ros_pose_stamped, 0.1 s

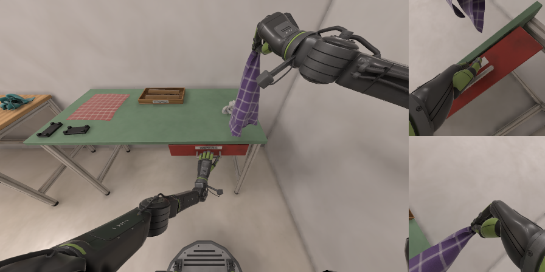R 583 -162 1320, 87 1 -49, 44 45 78, 0, tips 14 44 124, 21 49 125, 3 52 126, -13 47 121, -27 49 109. L 586 -32 729, 85 -14 -51, -49 15 -86, 0, tips 64 -95 80, 23 -82 105, 5 -85 111, -13 -79 106, -32 -72 93. Base. Head 0 45. Camera 98 -2 1421, 71 0 -71, 0 -100 0
right_pose: {position: {x: 0.5833, y: -0.1625, z: 1.3203}, orientation: {x: 0.451, y: 0.737, z: 0.266, w: 0.427}}
right_gripper: {position: 0.0000}
right_thumb: {thumb_x: 0.0136, thumb_y: 0.0439, thumb_z: 0.1240}
right_index: {index_x: 0.0213, index_y: 0.0489, index_z: 0.1252}
right_middle: {middle_x: 0.0032, middle_y: 0.0517, middle_z: 0.1257}
right_ring: {ring_x: -0.0127, ring_y: 0.0471, ring_z: 0.1214}
right_little: {little_x: -0.0271, little_y: 0.0488, little_z: 0.1093}
left_pose: {position: {x: 0.5860, y: -0.0322, z: 0.7293}, orientation: {x: -0.540, y: 0.680, z: -0.367, w: 0.334}}
left_gripper: {position: 0.0000}
left_thumb: {thumb_x: 0.0639, thumb_y: -0.0953, thumb_z: 0.0796}
left_index: {index_x: 0.0229, index_y: -0.0821, index_z: 0.1046}
left_middle: {middle_x: 0.0050, middle_y: -0.0846, middle_z: 0.1109}
left_ring: {ring_x: -0.0132, ring_y: -0.0790, ring_z: 0.1061}
left_little: {little_x: -0.0317, little_y: -0.0722, little_z: 0.0932}
base: {forward: 0.0000, left: 0.0000, turn_left: 0.000}
head: {pan: -0.001, tilt: 0.786}

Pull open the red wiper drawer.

right_pose: {position: {x: 0.5853, y: -0.1627, z: 1.3191}, orientation: {x: 0.452, y: 0.738, z: 0.266, w: 0.426}}
right_thumb: {thumb_x: 0.0188, thumb_y: 0.0729, thumb_z: 0.1087}
right_index: {index_x: 0.0191, index_y: 0.0329, index_z: 0.1181}
right_middle: {middle_x: 0.0046, middle_y: 0.0430, middle_z: 0.1206}
right_ring: {ring_x: -0.0126, ring_y: 0.0471, ring_z: 0.1211}
right_little: {little_x: -0.0270, little_y: 0.0488, little_z: 0.1094}
left_pose: {position: {x: 0.5796, y: -0.0304, z: 0.7148}, orientation: {x: -0.551, y: 0.681, z: -0.371, w: 0.308}}
left_thumb: {thumb_x: 0.0644, thumb_y: -0.0958, thumb_z: 0.0792}
left_index: {index_x: 0.0232, index_y: -0.0755, index_z: 0.1037}
left_middle: {middle_x: 0.0051, middle_y: -0.0845, middle_z: 0.1109}
left_ring: {ring_x: -0.0132, ring_y: -0.0760, ring_z: 0.1051}
left_little: {little_x: -0.0299, little_y: -0.0545, little_z: 0.0883}
base: {forward: -0.0001, left: 0.0000, turn_left: 0.000}
